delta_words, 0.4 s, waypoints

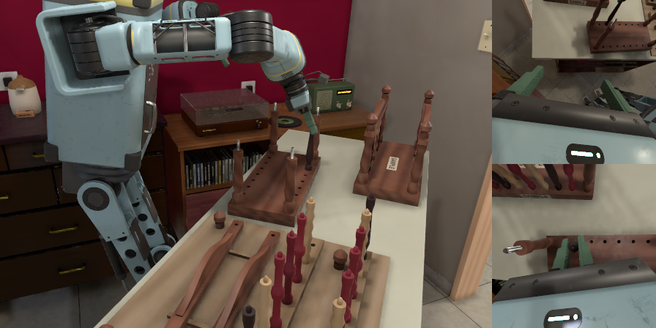R 208 415 1156, 43 90 -6, -13 0 -99, 16. L -32 288 1530, 52 76 -38, -59 0 -81, 110. Base. Camera 585, 1 42 91, 100 -2 0

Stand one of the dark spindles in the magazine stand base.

R down 6 near 2 tipleft 1 close 16 L right 2 up 1 tipaway 0 B499500500
